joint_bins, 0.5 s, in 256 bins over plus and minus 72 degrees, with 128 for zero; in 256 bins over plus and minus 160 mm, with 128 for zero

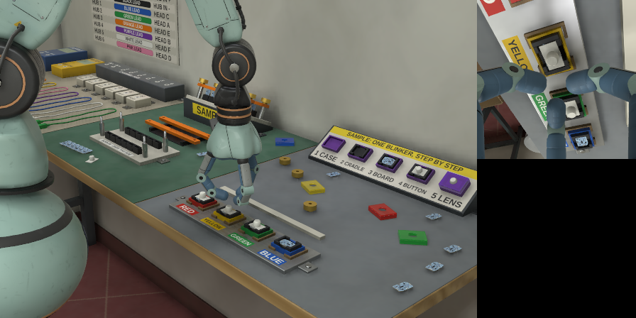R joints 29 20 132 12 21 8, 289 -175 850, 0 0 -100, 68 -73 0, 20, tips 0 -18 132, 15 9 133, -16 9 133. Torso joints 253. Base. Camera -369 -965 1327, 60 71 -36, 76 -65 0

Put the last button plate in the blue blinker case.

88 120 143 111 119 209 36 128 128 128 128 128 128 128 128 128 128 128 128 128
